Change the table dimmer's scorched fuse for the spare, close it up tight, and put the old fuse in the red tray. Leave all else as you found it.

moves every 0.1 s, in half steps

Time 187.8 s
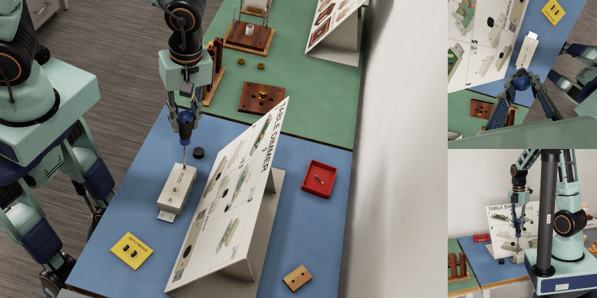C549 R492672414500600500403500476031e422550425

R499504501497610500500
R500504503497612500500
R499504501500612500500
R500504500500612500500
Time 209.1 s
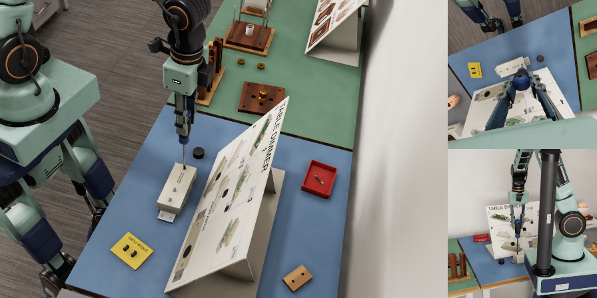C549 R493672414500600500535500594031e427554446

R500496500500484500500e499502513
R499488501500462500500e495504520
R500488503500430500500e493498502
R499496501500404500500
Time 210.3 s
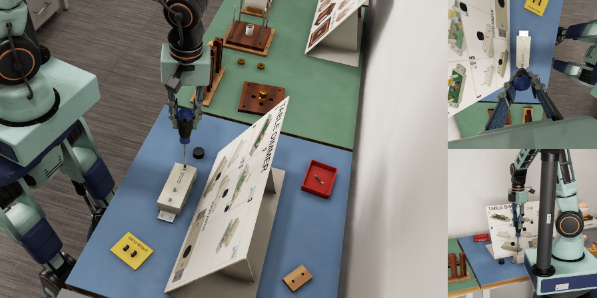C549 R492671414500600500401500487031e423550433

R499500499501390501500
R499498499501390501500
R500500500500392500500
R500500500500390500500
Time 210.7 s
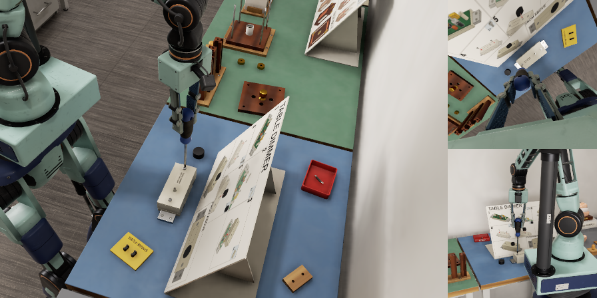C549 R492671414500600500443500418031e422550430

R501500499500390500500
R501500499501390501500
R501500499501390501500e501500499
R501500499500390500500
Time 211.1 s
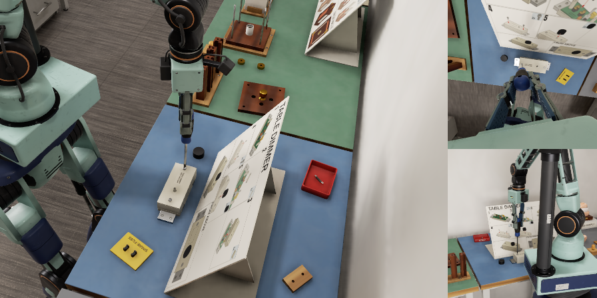C549 R492671414500600500523500403031e423550429

R500500500500388500500
R500500500500388500500
R503498500500390500500
R501498501500392500500
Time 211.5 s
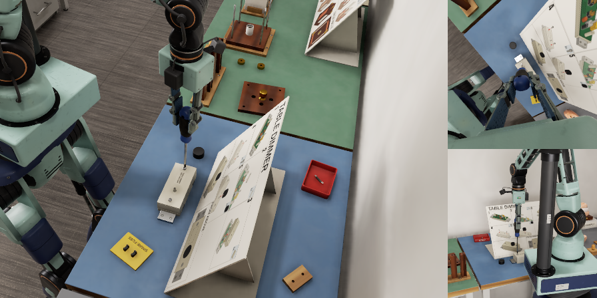C549 R493671414500600499588500452031e422550427

R500500500503390500500
R500500500503390500500
R500500500500388500500
R501500501500390500500e500500503
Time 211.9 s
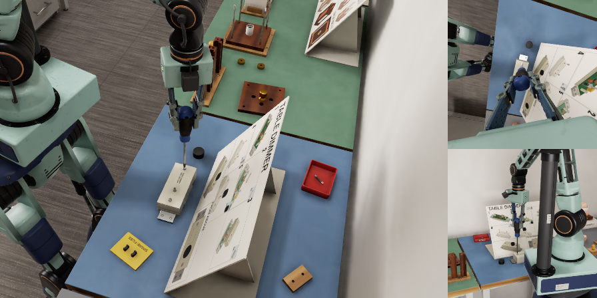C549 R493671414500600500594500533031e422550426

R500500500500390500500
R500500500500396500500
R500498500500430500500
R500498500501468499500
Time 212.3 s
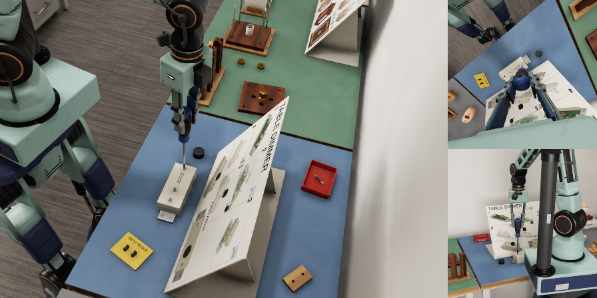C549 R493671414500600500557500582031e422550426

R500500500500484500500
R500500500500486500500
R500500500500486500500
R499500501500486500500
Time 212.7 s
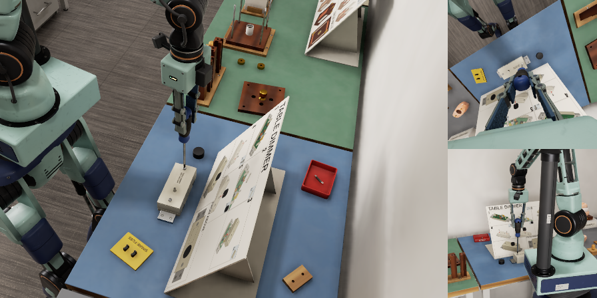C549 R493671414500600500548500588031e422550425

R499500501500486500500
R500500500500486500500
R500500500500486500500
R500500500500486500500
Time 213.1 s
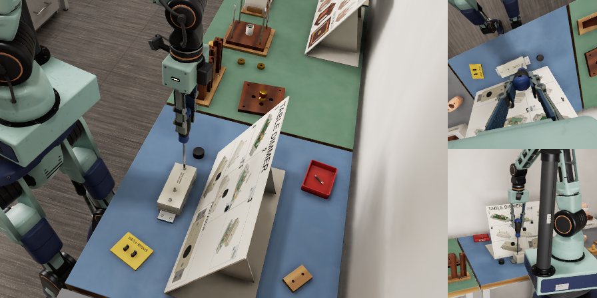C549 R493671414500600500538500593031e422550425

R500498500500486500500
R500498500500486500500
R500500500500486500500
R500502500501486501500e502500486
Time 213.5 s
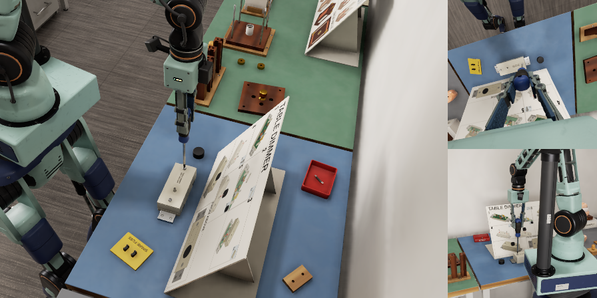C549 R493671414500600500527500596031e422550425

R500502500501486501500e502500472
R501498499500490500500e496498472
R500496500501494499500
hold
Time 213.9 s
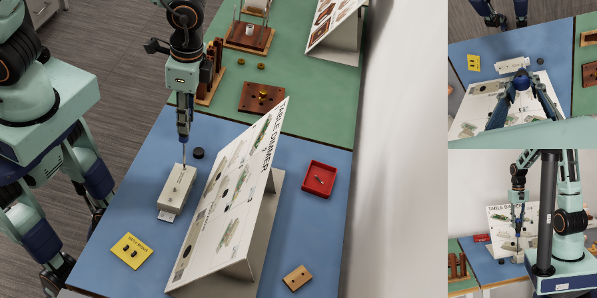C549 R493670414500600500521500598031e422550420

R499500501500500500500
hold
R500500500
R500504500500506500500
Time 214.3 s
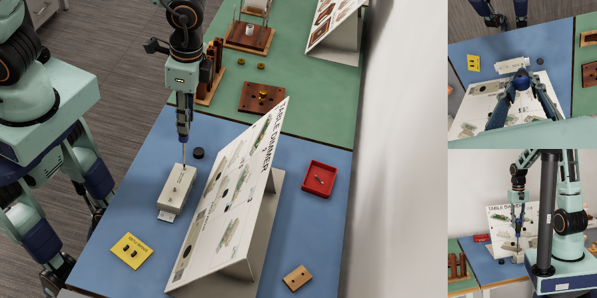C549 R493671414500600500522500598031e422550420

R501512499500520500500
R501516499500544500500
R499510499500578500500
R499508499500600500500
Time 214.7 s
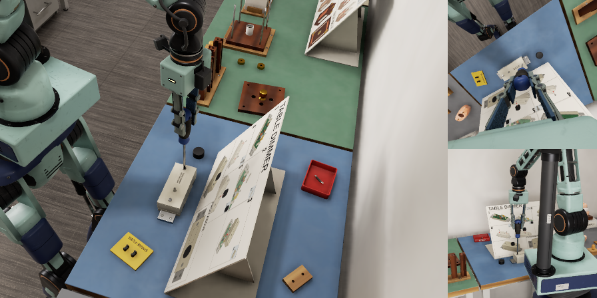C549 R493672414500600500561500579031e423550420

R499508499499610501500
R499508499499612501500
R499508499500612500500
R497508497500610500500
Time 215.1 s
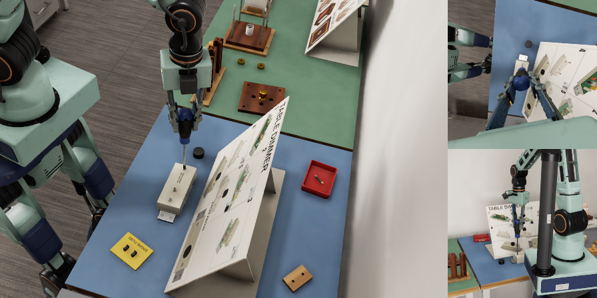C549 R492672414500600500600500508031e423550421

R499506499499612501500
R497506500499612501500
R497506500499612501500
R497506500500612500500
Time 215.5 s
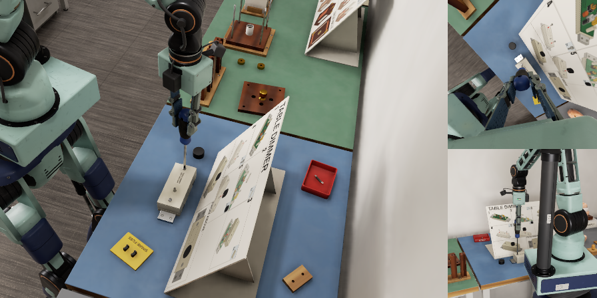C549 R492672414500600500573500431031e423550422

R497506500500612500500
R497506503499612501500
R497506503499612501500
R499506501500612500500
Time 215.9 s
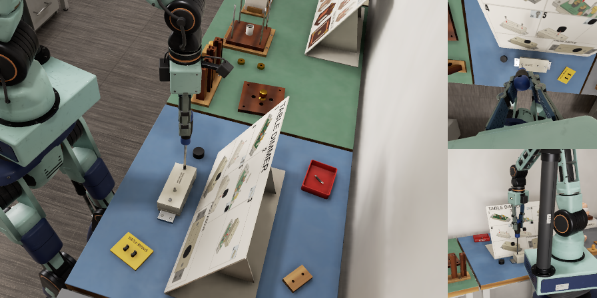C549 R492672414500600500498500400031e422550423

R497506500500614500500
R499506501500612500500
R500506503500612500500
R500506503500612500500
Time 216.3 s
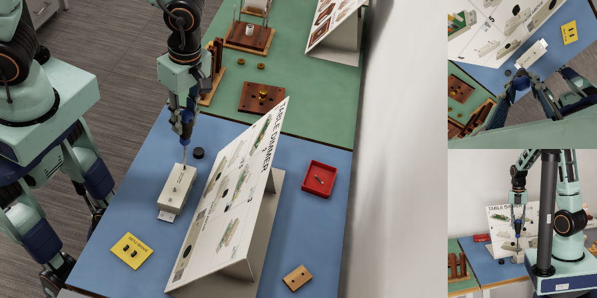C549 R492672414500600500424500435031e422550424

R500506503500610500500
R501506501500610500500
R500506500500610500500
R500506500500612500500
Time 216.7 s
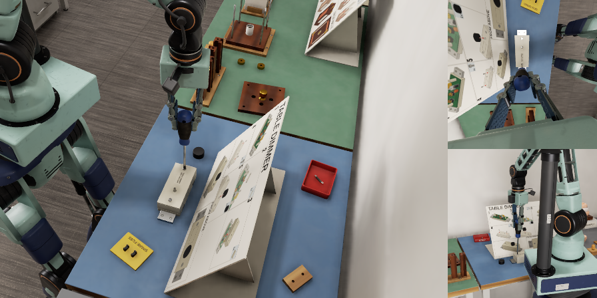C549 R492672415500600500401500513031e423550425

R500506500500612500500
R501506501500612500500
R501506501500612500500
R501506499500612500500e506502514
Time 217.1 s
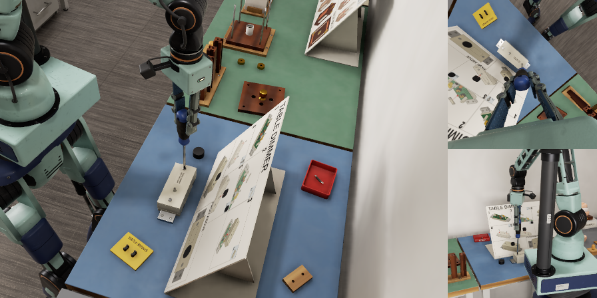C549 R493672415500600500444500583031e423550426

R501506499500610500500
R500506500500596500500
R500506500500564500500
R500506500500536500500
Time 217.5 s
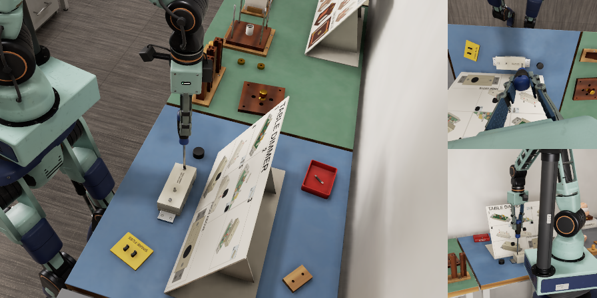C549 R493672414500600500500500600031e424550428

R500506500500526500500
R499506499500524500500e507504528
R499506499500524500500e509508549
R499506501499522501500e510510558
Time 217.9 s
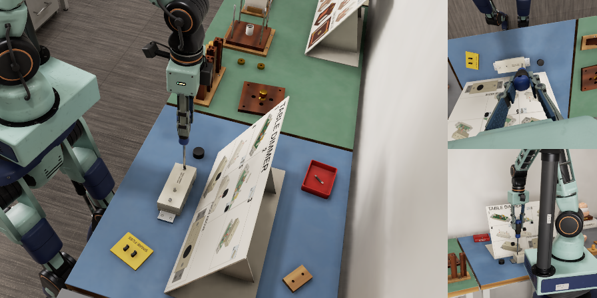C549 R493672414500600500518500598031e425551433

R499506501499522501500e511512556
R500506500500524500500e511514556
R500506500500524500500e514516556
R501504501497516500500
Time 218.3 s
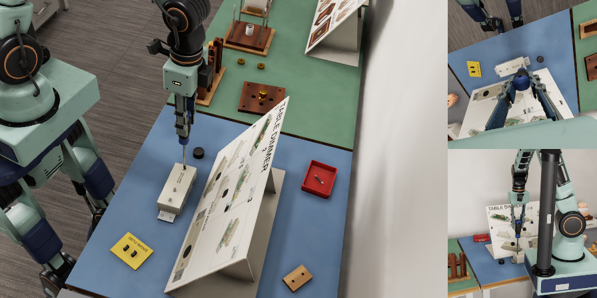C549 R493672414500600501534499594031e426553444

hold
hold
hold
R500496500500484500500e499502513
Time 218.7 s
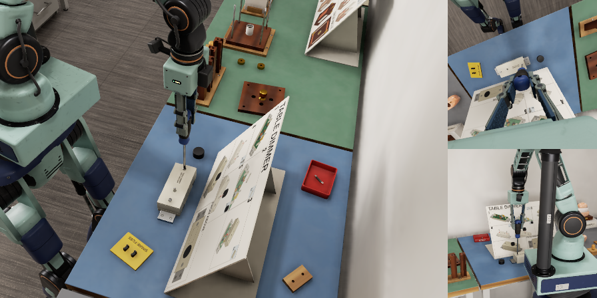C549 R493672414500600500534500594031e427554446

R500490500500462500500e495504520
R499490501500434500500e493498502
R499496501500410500500e490490475
R500500500500398500500
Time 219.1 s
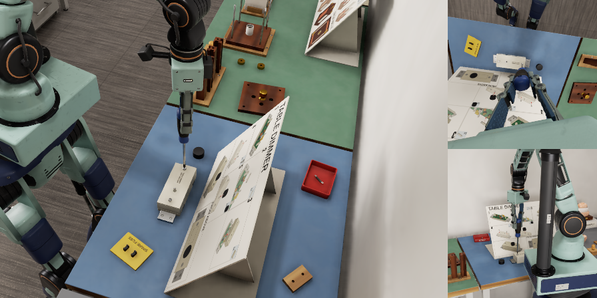C549 R493671415500600500480500598031e425553445

R499500501500398500500
R499498501501396501500
R499498501501396501500
R500500500503398500500
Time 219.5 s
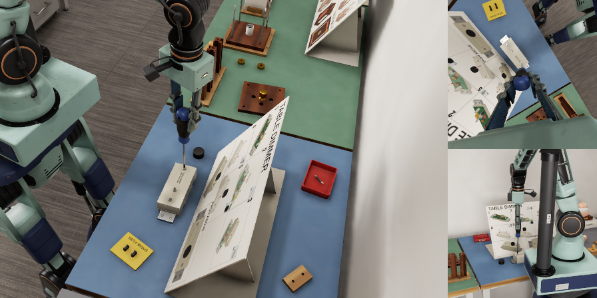C549 R492671415500600500416500555031e424551438

R497500500501398499500
R496500499500396500500
R497498500500398500500
R499500499500398500500
